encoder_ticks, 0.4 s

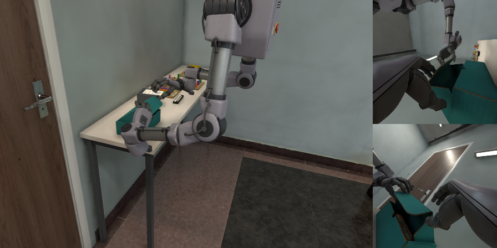R joints -7 14 99 110 -61 -96, 427 -95 155, 43 74 -52, 19 49 85, 41, tips 15 19 125, 23 74 125, 5 75 125, -13 76 122, -34 76 110. L joints -8 14 84 125 -70 -155, 416 105 118, 77 -59 -22, 30 65 -70, 70, tips 15 -4 124, 24 -90 125, 5 -89 125, -15 -89 122, -37 -87 110. Torso joints 547. Base. Camera -170 1006 624, 32 -83 -45, -92 -39 5
1963,2210,3173,3297,1358,956,41,15,19,125,23,74,125,5,75,125,-13,76,122,-34,76,110,1959,2203,3008,3472,1257,286,70,15,-4,124,24,-90,125,5,-89,125,-15,-89,122,-37,-87,110,547,0,0,2048

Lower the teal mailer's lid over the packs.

1948,2176,3248,3151,1394,1258,40,15,19,125,23,75,125,5,76,125,-14,75,122,-34,75,110,1959,2204,3008,3471,1258,286,68,15,-4,124,24,-86,125,5,-90,125,-15,-89,122,-36,-89,109,547,0,0,2048
